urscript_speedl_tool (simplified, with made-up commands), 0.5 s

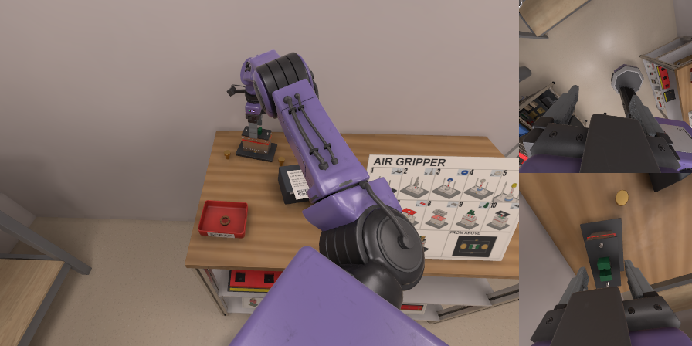R -13 553 690, 0 100 0, -22 0 -98, 68. L -544 160 -180, 0 100 0, 64 0 77, 94. Base. Head -50 49. Camera 670, 0 76 65, 100 0 0

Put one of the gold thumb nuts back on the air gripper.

right: speedl(in_tool([-0.101, 0.049, 0.006, 0.01, 0.00, -1.71]), a=5)
right: rq_move(141)
left: speedl(in_tool([0.000, 0.000, 0.000, 0.00, 0.00, 0.00]), a=5)
left: rq_move(0)
set_base([0.000, 0.000, 0.000])
set_head([0.00, 0.00])
